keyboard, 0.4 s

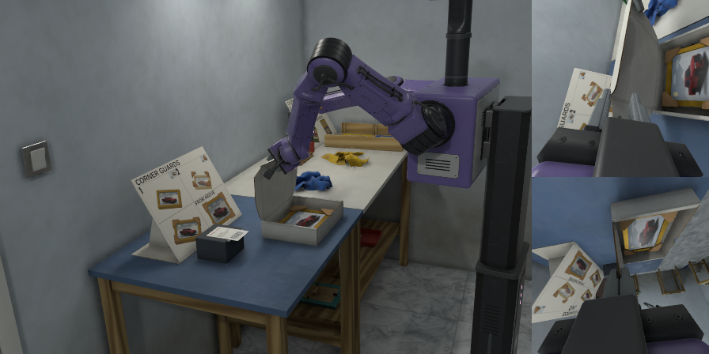R 82 546 1925, -28 76 -58, 91 1 -42, 6. L 5 483 1631, -28 45 85, 54 81 -25, 32. Base. Camera 757, -2 31 95, 100 5 0

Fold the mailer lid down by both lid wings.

R> x6 L> a21 f9 s7 k6 l14
